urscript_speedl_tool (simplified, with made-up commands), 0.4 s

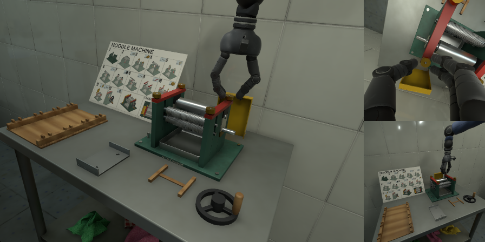R 166 189 653, -1 100 0, -98 -1 19, 29, tips 0 -27 177, 15 25 178, -15 25 178. Camera 1193, 4 42 91, 100 -8 0

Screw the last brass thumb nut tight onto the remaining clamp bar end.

speedl(in_tool([-0.004, 0.002, -0.002, 0.02, 0.02, -1.79]), a=5)
rq_move(205)
set_thumb([0.000, 0.000, 0.000])
set_index([0.000, 0.000, 0.000])
set_middle([0.000, 0.000, 0.000])
